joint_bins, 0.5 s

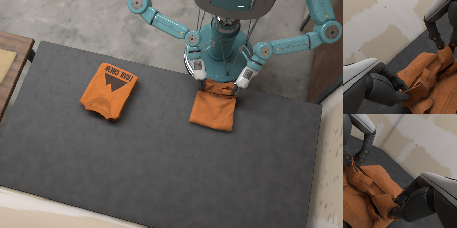R joints 62 36 -84 110 4 -57 79, 535 -62 59, 32 18 -93, 91 23 35, 0, tips 15 38 125, 20 52 126, 4 50 125. L joints 56 40 -76 111 5 -54 72, 535 87 61, 32 -19 -93, -90 24 -36, 0, tips 16 -40 125, 23 -53 126, 4 -48 124. Torso joints 308. Base. Camera 1154 -43 1528, -30 -8 -95, -21 98 -2

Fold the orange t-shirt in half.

109 125 123 115 86 141 147 0 128 128 128 128 128 128 128 128 128 108 125 126 115 86 145 146 0 128 128 128 128 128 128 128 128 128 128 128 128 128
